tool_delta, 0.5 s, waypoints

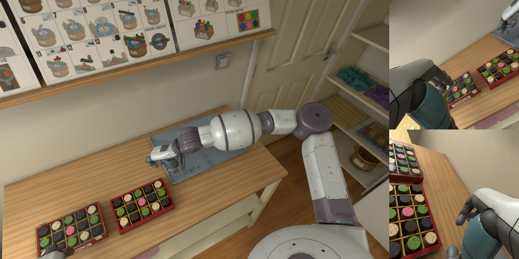R -125 865 530, -1 100 0, -96 -1 29, 28, tips 24 24 133, 25 91 136, 9 54 93. L -308 693 92, 1 100 1, 48 0 -88, 119, tips 21 14 152, 30 -130 154, 6 -130 154. Base. Camera 1024, 1 75 66, 100 -1 0

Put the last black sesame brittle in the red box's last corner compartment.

done
